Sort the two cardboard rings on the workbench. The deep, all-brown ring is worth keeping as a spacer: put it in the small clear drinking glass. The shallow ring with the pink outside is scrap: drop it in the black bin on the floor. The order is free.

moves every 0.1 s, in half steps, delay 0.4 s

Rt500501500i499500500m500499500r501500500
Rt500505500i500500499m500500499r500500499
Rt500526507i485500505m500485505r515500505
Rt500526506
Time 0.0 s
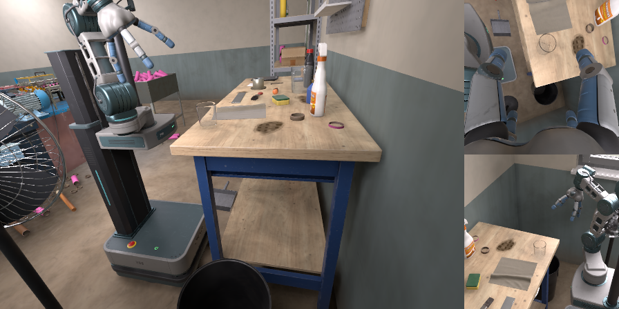C526 R433507443541589522538505408160t500407658i593500658m500593658r407500658e377473474

Rt500526504i485500504m500485504r515500504
Rt500526501i490500502m500485503r515500503
Rt500523499i493500501m500485503r515500503
Rt500520498i493500501m500485502r515500502
Rt500513496i494500500m500485501r515500501
Rt500510496i495500500m500485501r515500501
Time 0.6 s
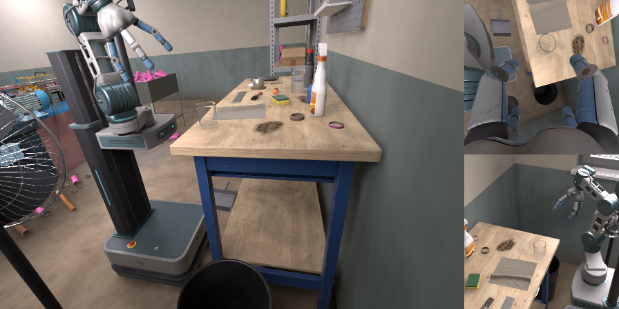C526 R433507443541589522538505408127t500433664i580500662m500580662r420500662e377473474

Rt500508496i495500500m500486500r515500500
Ri495500499m500488499r515500499
Ri495500500m500492499r515500499
Ri495500499m500493498r515500498
R512496500498502500500i495500499m500494498r515500497
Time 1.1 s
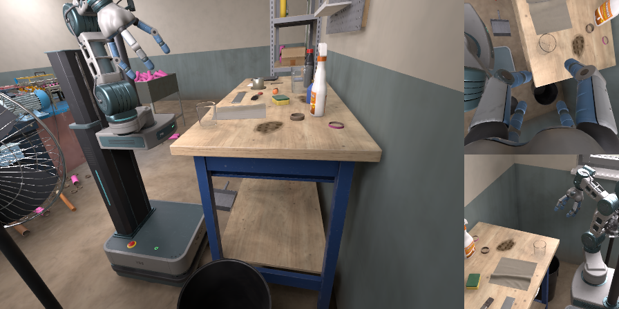C526 R433507443541589522539505408078t500462660i570500663m500559665r441500665e377473474

R532488500496506502500i495500499m500494498r515500497e522500502
R556482502494510502500i495500499m500494498r514500496e542502508
R574480502492514504500i495500499m500495498r514500496e552500506
R586482504488516504500i495500499m500495498r514500495
R592484506486518504500i495500499m500495498r514500495
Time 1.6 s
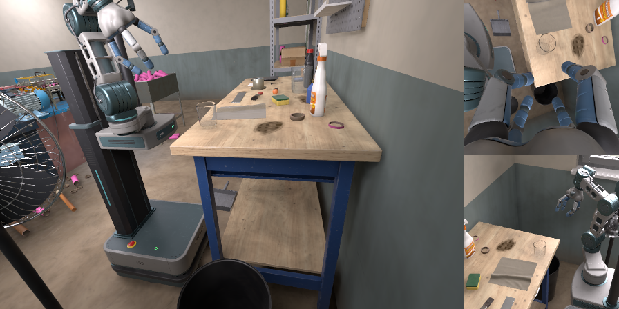C526 R434506443541589521538505408059t500467658i563500662m500545663r463500663e378473474

R596488508486522502500i495500499m500495498r513500494
R598494510484522502500i495500499m500495498r513500494
R602504513482524504500i496500498r513500493e562496506
R606512517480526504500i496500498r512500492e566496502
R606518521480526502500i496500498m500499499r512500492e560496496
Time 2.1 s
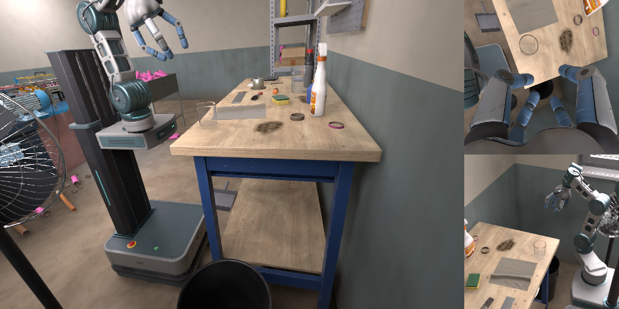C526 R453502443539592509526498403052t500467658i556500661m500538660r483500657e391472475

R602522523482526500500r511500491e554498504
R598526524484524498500r511500491e552500516
R598532528484522496500r511500491e554502520
R596536528486520494500r510500490
R596540528488518490500r509500490
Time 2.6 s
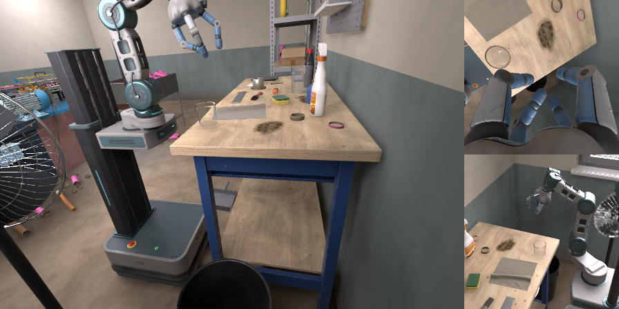C526 R481505446534593486504484401047t500467658i549500658m500533658r501500647e408471476

R596544530490514488500r506500492
R596546534494512484500r505500493
R592548534498508482500r503500494
R586552532500504480500r502500495
R582556530504502478500r501500495
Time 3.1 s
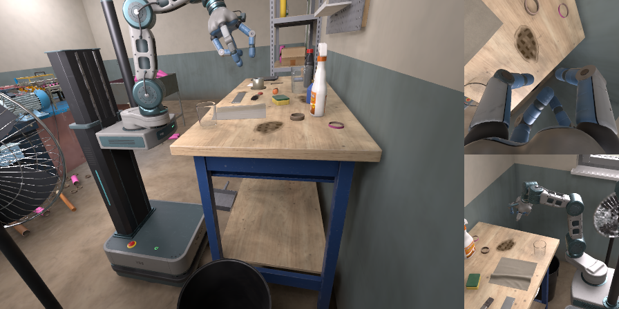C526 R507514453532589468483472406047t500467658i548500658m500532658r516500634e425472481

R578562532508500474500r501500495
R574568534510498472500r501500495
R570574534512498472500r501500495
R562578532514496472500r501500495
R552576530514496474500r501500495
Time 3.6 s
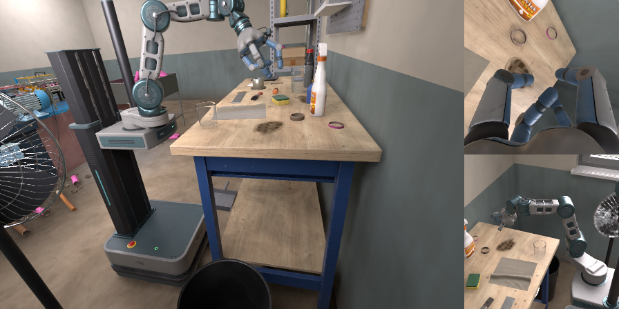C526 R532527462542583463472474408047t500467658i548500658m500533658r521500625e437475483

R540566524514498478500r501500495
R530558518510498482500r501500495
R520546512506498486500r500500495
R510530504504500490500r500500495
R504516500r500500495
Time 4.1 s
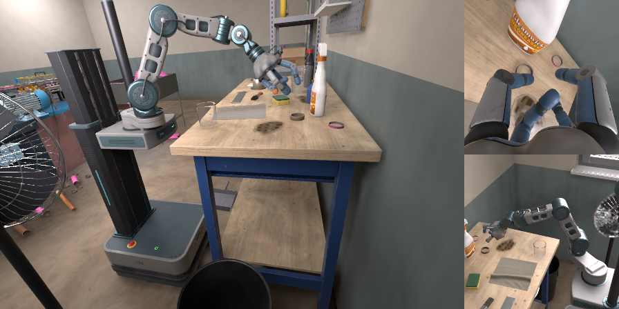C526 R550546471561574472468491406047t500467658i548500658m500533658r523500617e443479482

Rr500500495
R500502500r500500495
hold
hold
R502506498
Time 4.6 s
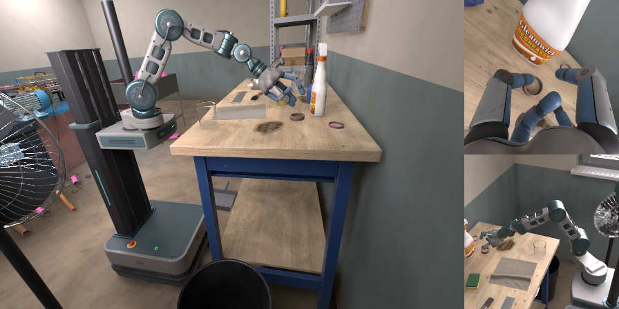C526 R556556474569569476467500405047t500467658i548500658m500533658r523500610e447482483

R504516498
R508526496e514518498
R512536496
R510536496
R508530496
R504522498
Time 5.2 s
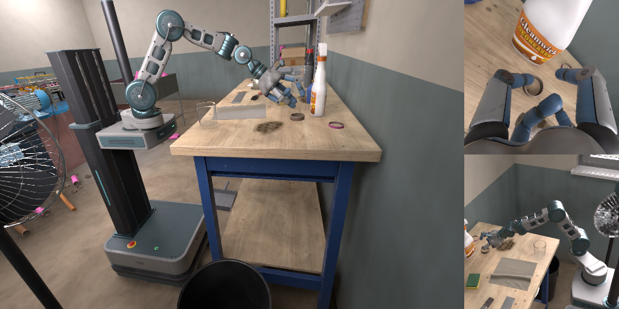C526 R556558474569569476468500405047t500467658i548500658m500533658r523500606e448483483

R504514498
R502508500
hold
hold
Rt500509500m500494501
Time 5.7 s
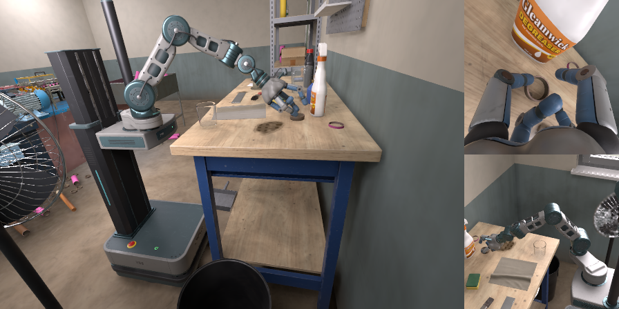C526 R559566473569569476467500405047t500467658i548500658m500533658r523500605e452487483

hold
R500500500m500493501
Rt500508499m500493500
Rt500509498m500492499
Rt500510497m500491498
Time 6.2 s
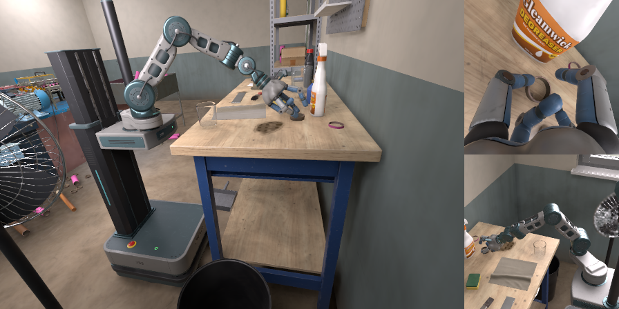C526 R559567473569569476468500405041t500471658i548500658m500531658r523500605e453488483

Rt500510495m500488496
hold
Rt500509494
hold
hold
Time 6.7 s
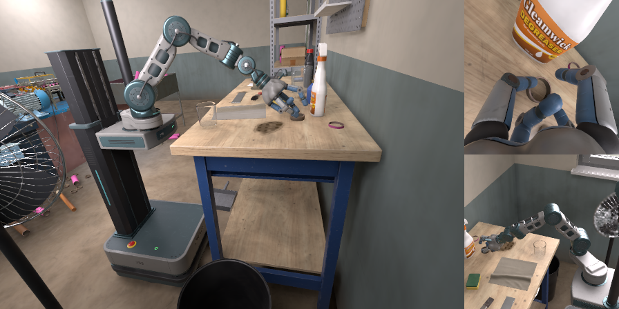C526 R559567473569568476468500405034t500476659i548500658m500529660r523500605e452488483

hold
R492494498
R480482498502496500500
R462466496502490500500
R444456496502488498500
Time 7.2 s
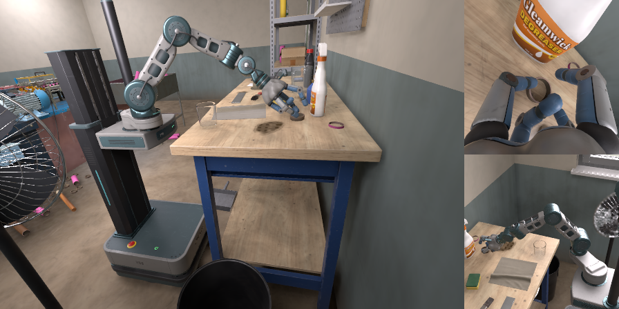C526 R559567473569568476468500405034t500476657i548500658m500529660r523500605e452488483

R424448496502484498500
R412444496502482500500
R406442494502480500500
R406444496502480500500
R404444496502480500500
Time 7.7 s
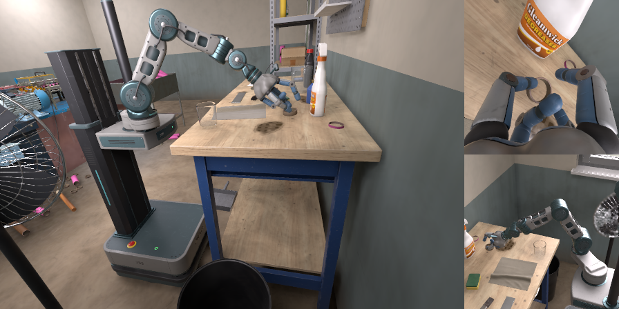C526 R549560473571568482474501403034t500477656i548500658m500529661r523500605e443482479

R404446496502478500500
R402450496502478500500
R400456495502480500500
R396464497500480500500
R394472497500482502500
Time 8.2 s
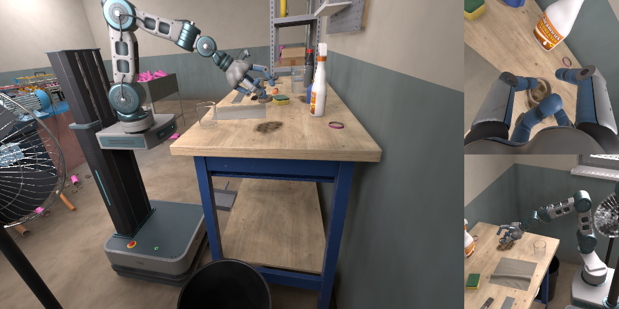C526 R524544472574567496492502400034t500477656i548500658m500529661r523500605e413473470

R392482497500484504500
R392492497498484504500
R400502499498486504500e412506516
R410510500498488506500
R426514500498490506500
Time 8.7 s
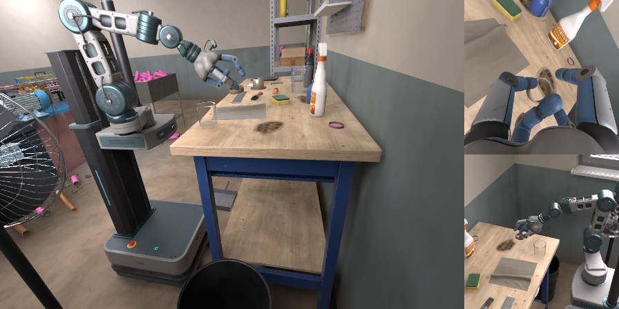C526 R496534471574566509510502401034t500477656i548500658m500529661r523500605e381472466

R444516500498492504500
R462514500500494504500
R476512500500496502500
R490508500500496502500
hold
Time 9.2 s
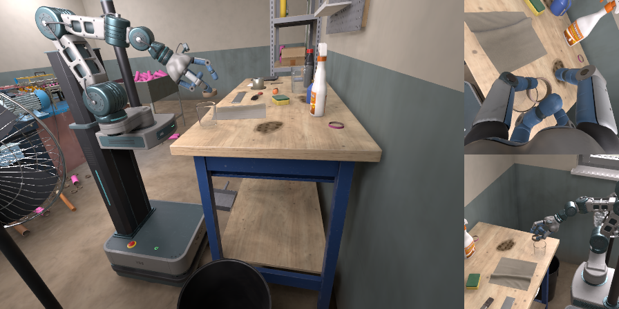C526 R472536471571569515520500402034t500477656i548500658m500529661r523500605e358474470

hold
R500500500
hold
R502508502
R502516504e506492492
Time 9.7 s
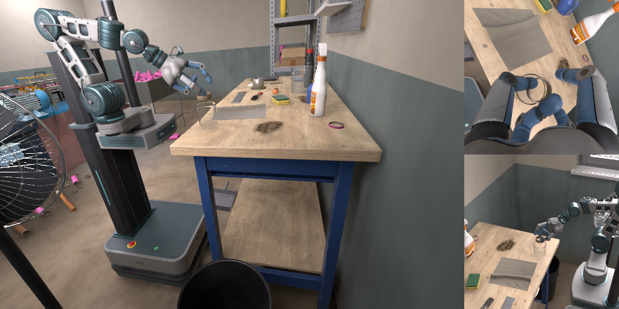C526 R468538471570570517524500403034t500477656i548500658m500529661r523500605e355475472

R502526506e508488492
R500532504e512490494
R502530502e512494496
R502524502e510494498
R498516502
R500508500
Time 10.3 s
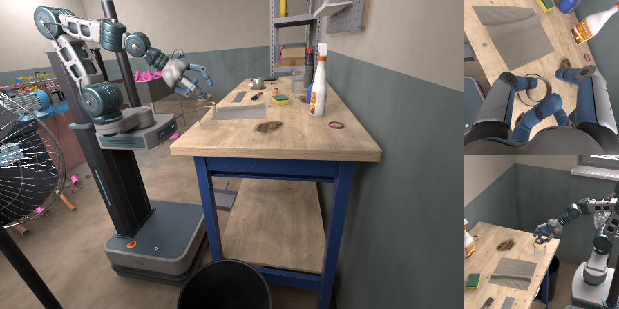C526 R468541472569570517524500403034t500477656i548500658m500529661r523500605e356473471

R500504498
R500502500
hold
hold
Rt500489500m500503500
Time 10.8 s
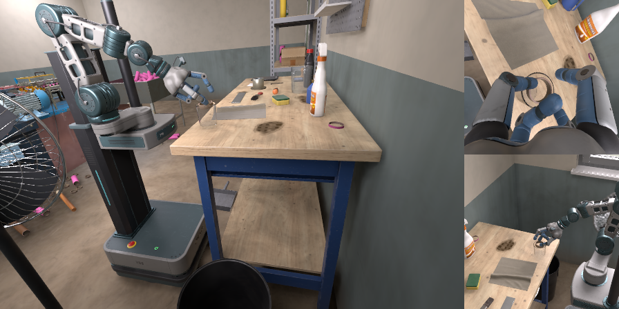C526 R468547472570570517524500403034t500477656i548500658m500529661r523500605e359472471

Rt500490499m500505500
Rt500491498m500507500
Rt500493500m500505499
Rt500497502
Rt500499503m500500498
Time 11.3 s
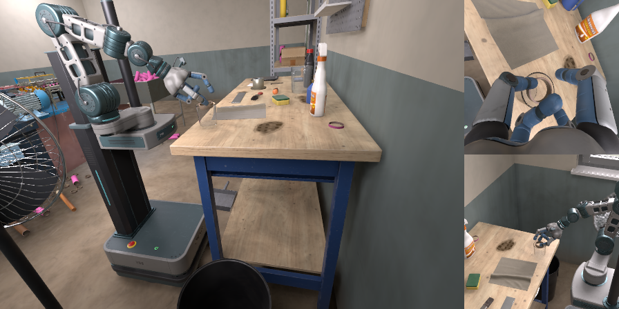C526 R468547472570570517524500403034t500476656i548500658m500529660r523500605e359472471

Rm500500498
hold
hold
R514486496
R530470492
R554466486
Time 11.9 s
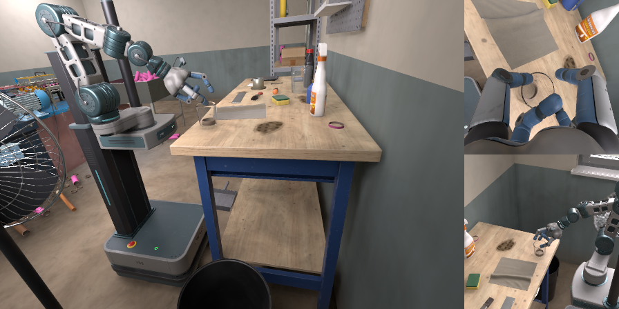C526 R468547472570570517524500403050t500465657i548500658m500534658r523500605e359472471

R574466480500502500500
R592470474
R600474471
R602482469500500498500
R604490469
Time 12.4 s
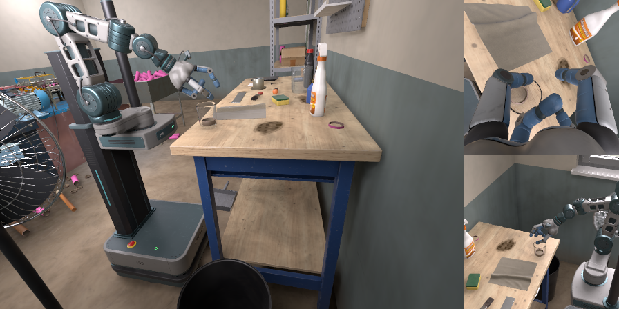C526 R477541470569570517524500403050t500466657i548500658m500535658r523500605e363472469

R604498471500500498500
R604504471
R604512469e602528471
R604516469500500500500
R602522471
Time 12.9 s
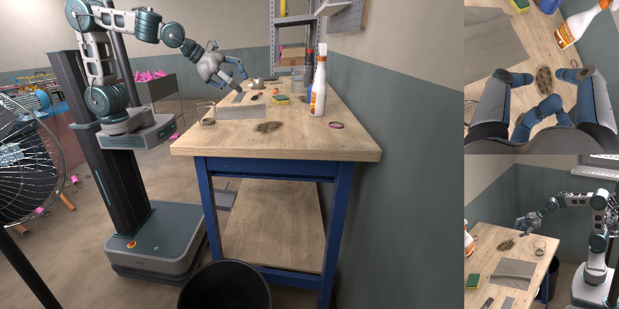C526 R504536462569570517524501403050t500466657i548500658m500535658r523500605e388472463

R604526473
R602528473500502496500
R600530473
R600534475
R600538475
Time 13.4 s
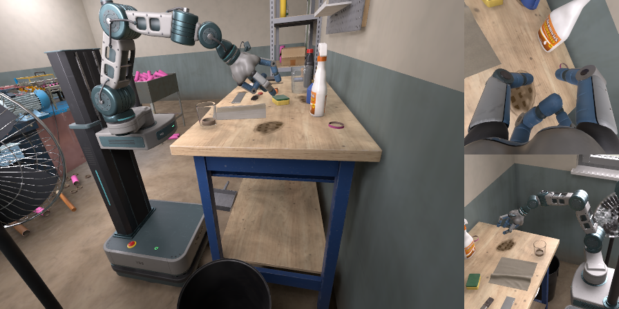C526 R532540454568571518524501403050t500466657i548500658m500535658r523500605e417479456

R600538475500502496500
R598538476500504494500
R590536480e580570494
R580532484498502496500e574570498
R562526486498502496500e558560500
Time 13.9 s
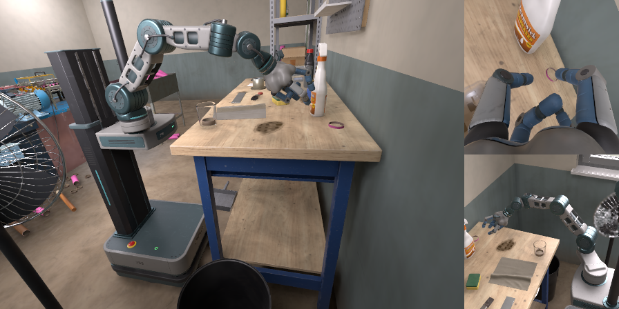C526 R559549447569570518524501403050t500466657i548500658m500535658r523500605e443491451

R548520490
R530514494500502496500
R520510496500502496500
R510504498
hold
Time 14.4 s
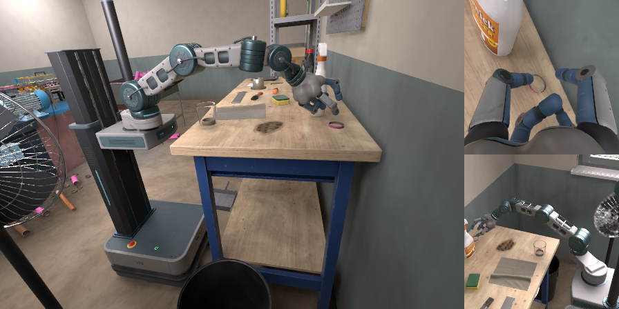C526 R580558443571569516522500402050t500466657i548500658m500535658r523500605e465510450

hold
hold
R502508500
R504518502
R508530502
R508534504
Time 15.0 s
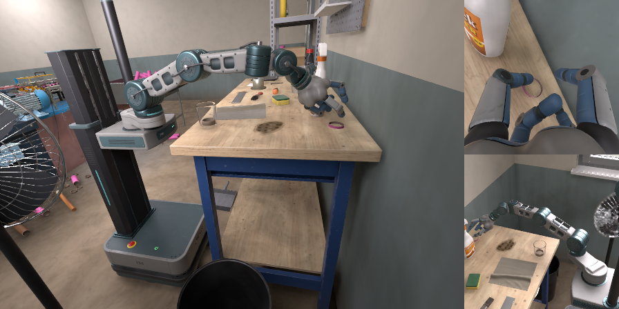C526 R584560442572567516521500402050t500466657i548500658m500535658r523500605e469514450

R508532502
R506524502
R504516500
R502512500
hold
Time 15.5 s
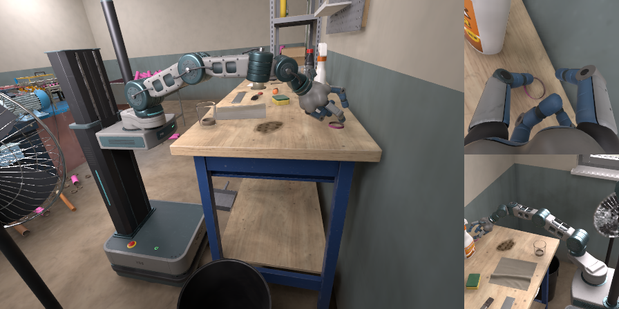C526 R585565442572567516521500402050t500466657i548500658m500535658r523500605e470517451

hold
Rt500499500
hold
Rt500509500m500494501
hold
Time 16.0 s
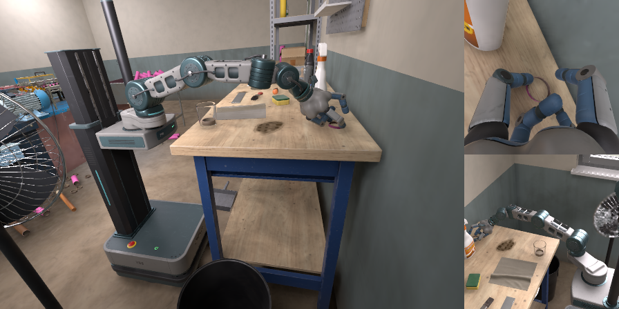C526 R586570443572567516521500402050t500465657i548500658m500535658r523500605e472519451

Rt500509500m500494501
Rt500509499m500494501
Rt500509499m500494501
Rt500509498m500493500
Rt500507496m500491498
Rt500505495
Rt500502496
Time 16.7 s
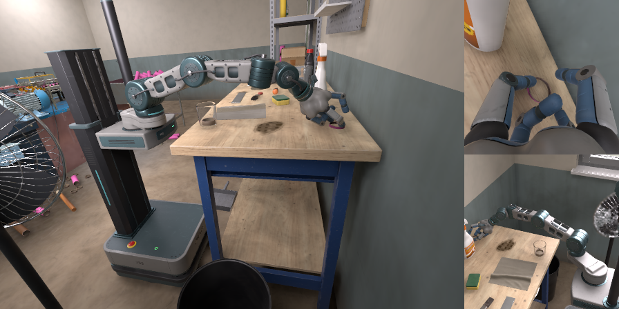C526 R586569443573567516521500402038t500474658i548500658m500530660r523500605e471519451

hold
hold
hold
hold
R496492498502502502500
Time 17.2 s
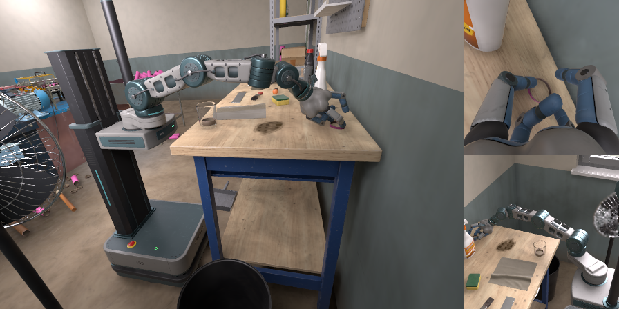C526 R586569443573567516521500402038t500474656i548500658m500531661r523500605e471519451

R492478492502504502500
R480460478502506500500
R470452466502506500500t500500503
R466458460502506500500
R470472466502506500500t500501504
R482486480t500504501
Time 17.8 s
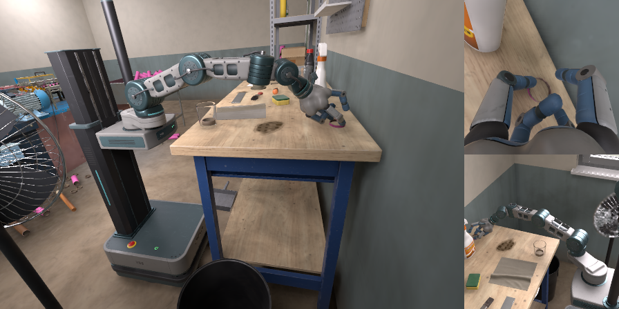C526 R585566441573567515519500402038t500474656i548500658m500530661r523500605e471517451

Rt500507498m500494499
Rt500508495m500493499
hold
R496496496
R486488484500502500500e486498490
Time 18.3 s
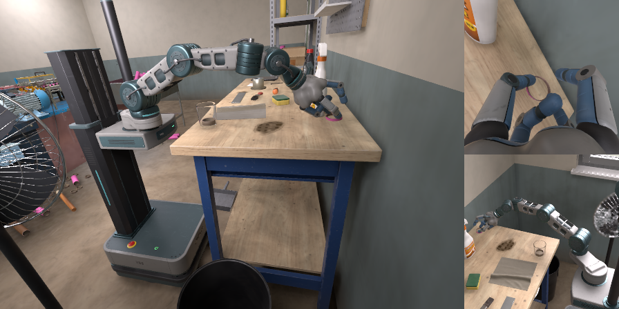C526 R578558433574567512515502401037t500471661i548500658m500527660r523500605e464510447

R472480468502506500500
R454470446504508500500
R440468430504510500500
R432474422504512500500
R428482422504512500500
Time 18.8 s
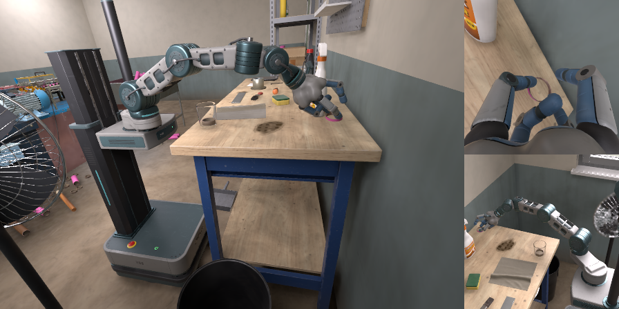C526 R577557431574567511514502401037t500474658i548500658m500530662r523500605e463510446

R428492422504512500500
R426500422504512500500
R424510424504514502500e444492468
R424518428504514502500
R424530432504512502500
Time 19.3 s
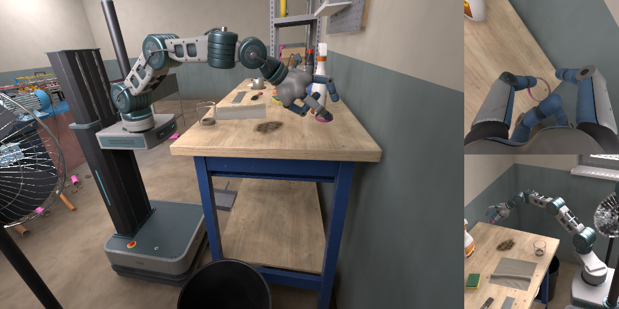C526 R560550411575566506503505400037t500474658i548500658m500530662r523500605e450502439

R426538436504512502500
R426550442504512502500
R428558446502514504500
R430566454502514504500
R432574462500512504500
